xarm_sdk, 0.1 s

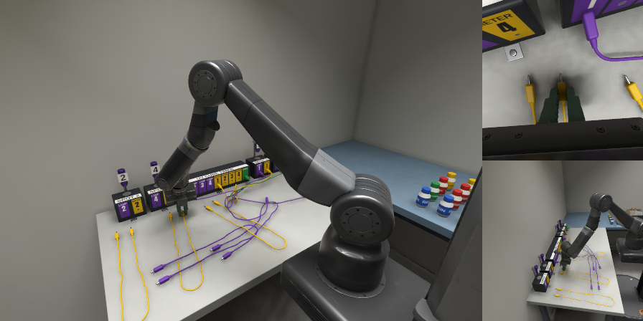R 621 240 16, 20 -4 -98, -18 -98 0, 11. Base. Camera -173 452 585, 78 -48 -40, -53 -85 -2
arm.set_servo_cartesian([621.3, 240.0, 15.7, 179.9, -11.5, -10.1])
arm.set_gripper_position(88)
base.move(0.0, 0.0, 0.0)

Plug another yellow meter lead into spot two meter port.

arm.set_servo_cartesian([621.3, 239.9, 15.7, 180.0, -11.6, -10.0])
arm.set_gripper_position(0)
base.move(0.1, 0.0, 0.0)
